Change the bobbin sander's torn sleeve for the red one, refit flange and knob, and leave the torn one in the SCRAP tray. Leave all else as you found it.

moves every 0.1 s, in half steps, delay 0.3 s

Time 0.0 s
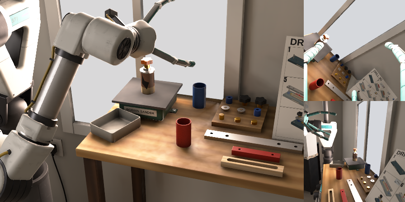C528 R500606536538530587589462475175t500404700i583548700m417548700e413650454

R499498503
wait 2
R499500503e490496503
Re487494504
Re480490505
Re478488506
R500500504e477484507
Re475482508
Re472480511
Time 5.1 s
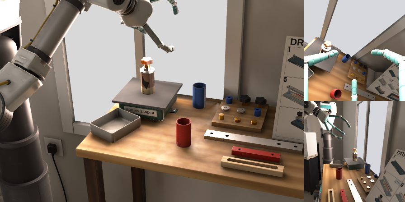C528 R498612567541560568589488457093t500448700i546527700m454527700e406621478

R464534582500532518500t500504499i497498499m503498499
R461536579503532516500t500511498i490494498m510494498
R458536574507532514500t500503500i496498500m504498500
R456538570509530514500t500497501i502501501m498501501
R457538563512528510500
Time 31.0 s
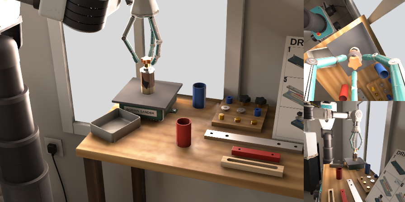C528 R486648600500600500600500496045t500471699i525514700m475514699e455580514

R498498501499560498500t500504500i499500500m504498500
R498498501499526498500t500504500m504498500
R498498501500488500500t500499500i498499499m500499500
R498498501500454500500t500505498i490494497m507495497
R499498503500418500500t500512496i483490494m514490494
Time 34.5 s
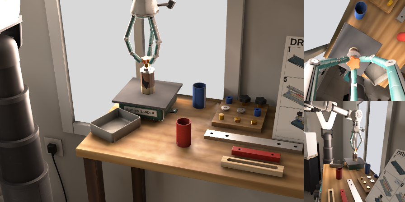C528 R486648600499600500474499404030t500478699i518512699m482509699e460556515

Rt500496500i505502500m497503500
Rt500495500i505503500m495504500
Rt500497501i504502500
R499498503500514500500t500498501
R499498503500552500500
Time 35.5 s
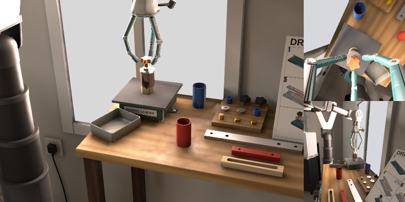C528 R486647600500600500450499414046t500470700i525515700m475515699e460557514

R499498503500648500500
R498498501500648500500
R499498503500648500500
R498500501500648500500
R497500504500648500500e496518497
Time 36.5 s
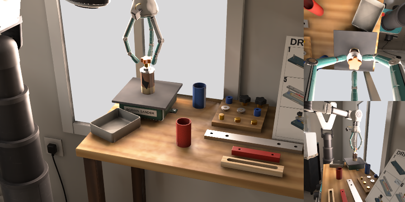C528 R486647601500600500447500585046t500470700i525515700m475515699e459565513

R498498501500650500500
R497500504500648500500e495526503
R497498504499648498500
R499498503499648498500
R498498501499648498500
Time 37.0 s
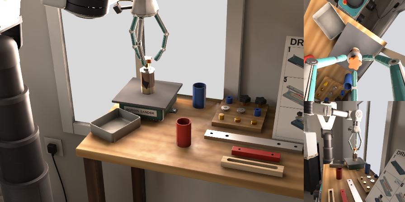C528 R486647601500600500547500588046t500470700i525515700m475515699e458571514

R498500501500648500500t500505500i496497500m503498500
R498498501500648500500m504498500
R498500501500642500500t500505500i496497500m504498500
R499498503499626498500t500505500i496498500m504498500e489532505
R499500503499598498500t500505500i496498500m504498500
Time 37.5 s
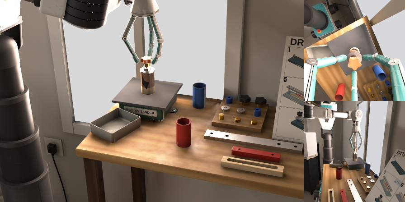C528 R486647601500600499600500504041t500473700i523514699m476514699e456578514

R499498503499558498500t500505500i500501500m504498500
R498498501500516500500t500502499i496500499m502498499
R498498501500474500500t500508497i488495496m509494497
R498498501500438500500t500512496i482490494m514491495
R498498501500402500500i484490495
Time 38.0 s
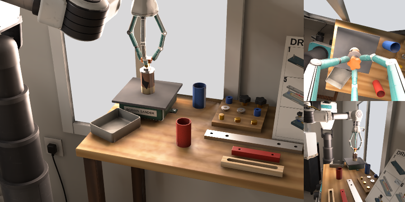C528 R486647601500600499578500437033t500479700i522511700m481512700e454583515

R498498501500378500500t500513496i484489494m516491494
R498498501500364500500t500512497i485489495m516492495e512460492
R498498501500360500500t500511497i486490496m515493496
R498496501500358500500
R498496501500358500500
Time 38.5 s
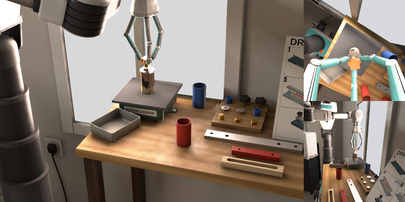C528 R486648601500600500599500486029t500480699i519511699m481511699e456578514

R498498501500358500500i486491495m514493495
R500498500498358501500
R498498501498358501500t500512496i485490494m515492494e508462498
R501496502498358501500t500511497i486490495m514493495
R499496503500358500500
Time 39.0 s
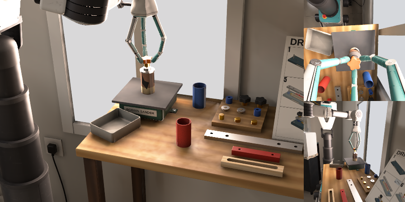C528 R485647601501600500566500576030t500480699i520510700m481511699e457571513

R499496503500358500500t500513496i484490494m516492495
R499496503500358500500t500515495i482488493m518491493
R499496503498358501500t500513496i484490494m516492495
R499496503498356501500t500514496i482488493m518490494
R499496503500356500500t500516495i480487492m520489493
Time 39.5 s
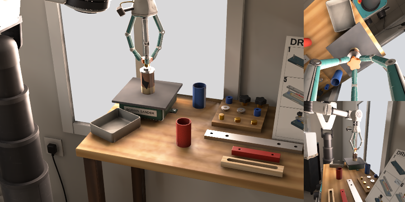C528 R486647601501600500472500596029t500480699i520510699m482511699e459565513

R499496503500356500500
R499496503500358500500e504478503
R499496503500358500500
R497496504500358500500
R497496504500358500500
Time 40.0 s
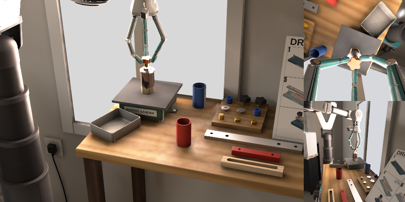C528 R486647601500600500404500528029t500480699i520510699m482511699e459561514

R497496504500366500500
R497496504498384501500
R498498501498410501500i479488492m519487493
R498498501500440500500e502490504
R498498501500466500500t500514496i480490493m516488494
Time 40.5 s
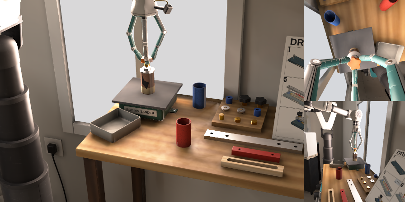C528 R486647601500600500423500436029t500480699i521509699m483512699e460558514

R498498501500484500500t500511497i485492495m512491495
hold
hold
Rt500511497
hold
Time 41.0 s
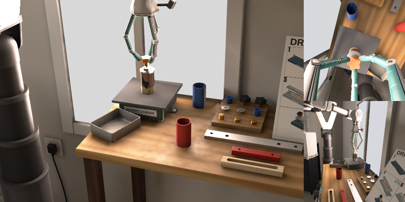C528 R486647601500600500450500414029t500480699i520510699m482511699e460556515

hold
R499490503
R496480502
R492466502
R483460502
R462464501
R438476501
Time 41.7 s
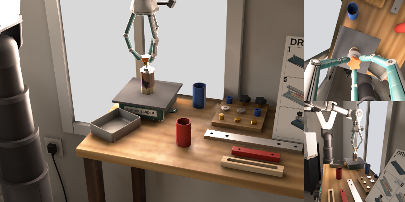C528 R485645601500600500450500413029t500480699i520510699m481511699e460555514

R425502501
R424530504
R441566502
R459598502
R479612502
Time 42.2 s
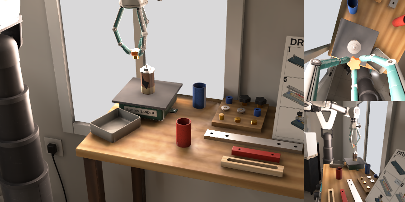C528 R474642601500600500450500413029t500480699i520510699m481511699e460554512

R487614502
R495596503
R496576502
R499552503
R498534501t500509498i488492496m512492496
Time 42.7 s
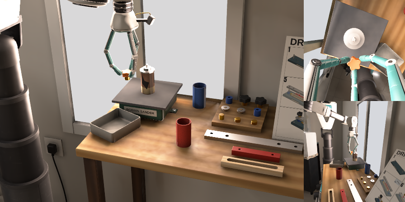C528 R469663601500600500450499414029t500480699i520510699m481511699e459566513

R498518501t500504499i495497498m505497498
Rt500499500i500501500m499500500
Ri501501500m499501500
Rt500498500i501500500m499501500
Rt500498500i502501500m498501500
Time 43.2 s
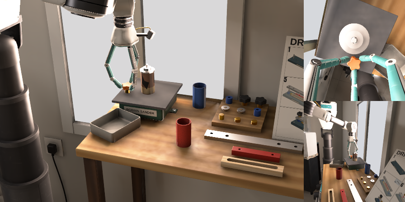C528 R469670601500600500450500413032t500479699i521511699m480511699e458570514

Rt500495500i504502500m496502500
Rt500494500i504503500m495502500
Rt500495500
Ri501502500
hold
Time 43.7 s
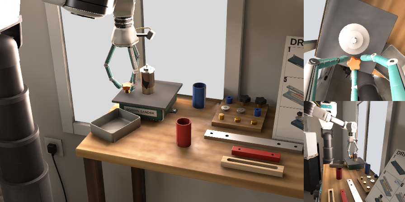C528 R469670601500600500450500414042t500473699i525513700m476514699e458570514

hold
R499486503
R499472503t500502500i497498500m502499500
R499450503t500504500i495497500m504498500
R499434503t500504500e507454488
R503414501t500504500i496498500m504498500e508446489
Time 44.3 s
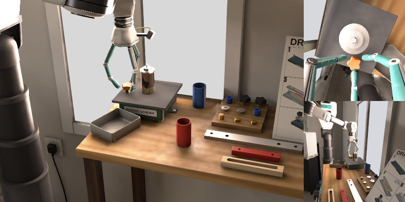C528 R469669601500600500450500413045t500471699i525514700m475514699e458569514

R509402500t500504500m504498500
R525408501t500502500i497498499m502499500
R545424500t500507498i490494497m509495498
R565452502500500500500t500501500i498499500m501499500
R577476503t500506499i493496498m507496498
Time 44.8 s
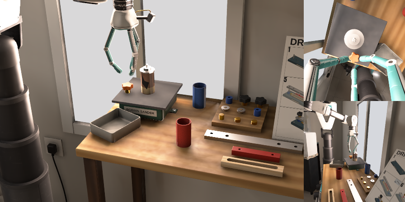C528 R471653601500600500450500413031t500478699i519511699m481511699e459559512

R568498502t500497502i505503502m496502502
R548510503t500497501
R525510501
R512506501t500499500m499501500
hold
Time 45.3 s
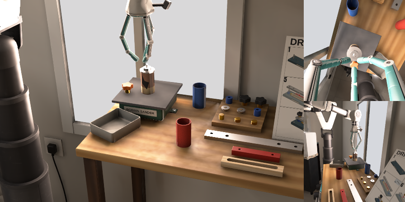C528 R484648601500600500450500413027t500479700i516510699m483510699e460557514

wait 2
R498506501
R498516501
R498526501
R498530501t500503500i497498500m503499500
R498526501t500505500i495497500m504497500
